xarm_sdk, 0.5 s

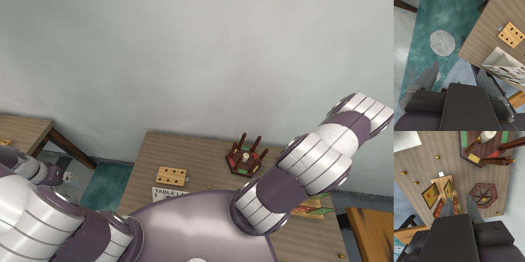R 211 -489 253, 2 0 -100, 93 -37 1, 34. L 279 419 406, -1 -1 -100, 0 -100 1, 94. Base. Camera 11 -15 1019, 55 -12 -83, -21 -98 0
right.set_servo_cartesian([210.7, -488.8, 253.3, 179.2, -0.6, 68.2])
right.set_gripper_position(305)
left.set_servo_cartesian([279.3, 419.4, 406.2, 179.6, 0.5, 0.0])
left.set_gripper_position(850)
base.move(0.0, 0.0, 0.0)

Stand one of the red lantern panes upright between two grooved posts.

right.set_servo_cartesian([133.2, -581.5, 203.5, 179.7, 0.1, 69.8])
left.set_servo_cartesian([279.2, 418.6, 406.5, 179.7, 0.4, 0.0])
base.move(0.1, 0.1, 0.0)
